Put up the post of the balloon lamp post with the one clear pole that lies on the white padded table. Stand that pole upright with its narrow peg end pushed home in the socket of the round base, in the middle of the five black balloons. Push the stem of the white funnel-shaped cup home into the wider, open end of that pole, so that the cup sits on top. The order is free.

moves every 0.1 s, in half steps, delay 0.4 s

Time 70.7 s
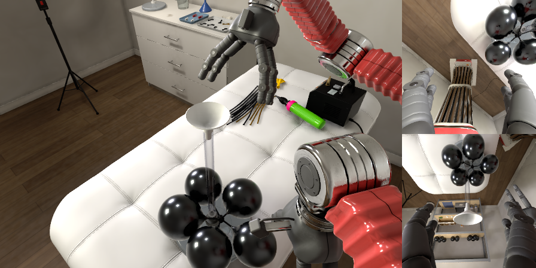C541 R513570372464583458574499433126t518426647i518574647m482574647r482426647e588577416 L534614301500600500495500600126t518574647i518426647m482426647r482574647e560567224

hold
hold
R502500500
R502504500
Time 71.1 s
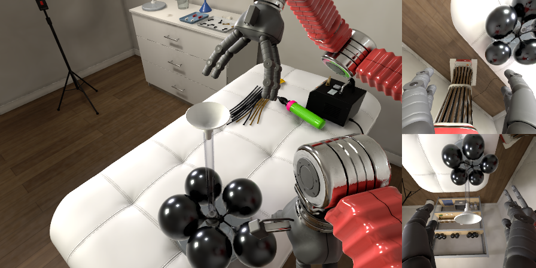C541 R515569374463582457574499433126t518426647i518574647m482574647r482426647e592578419 L534614301500600500495500600126t518574647i518426647m482426647r482574647e560567224

hold
hold
hold
hold
hold
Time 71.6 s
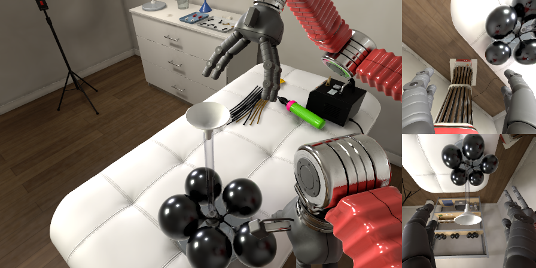C541 R515570374463582457575499433126t518426647i518574647m482574647r482426647e592579419 L534614301500600500495500600126t518574647i518426647m482426647r482574647e560567224

R502498500
hold
hold
hold
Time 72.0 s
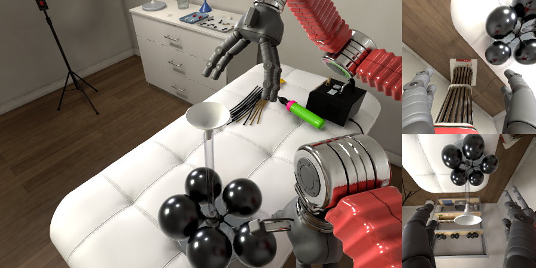C541 R515570374463582457575499433126t518426647i518574647m482574647r482426647e592579419 L534614301500600500495500600126t518574647i518426647m482426647r482574647e560567224

hold
hold
hold
hold
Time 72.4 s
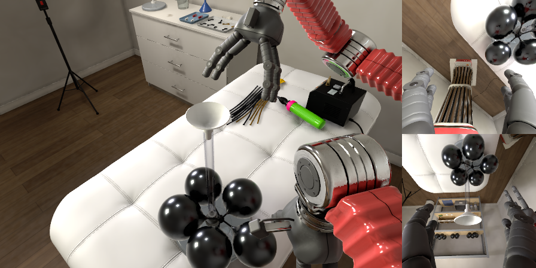C541 R515570374463582457575499433126t518426647i518574647m482574647r482426647e592579419 L534614301500600500495500600126t518574647i518426647m482426647r482574647e560567224

done
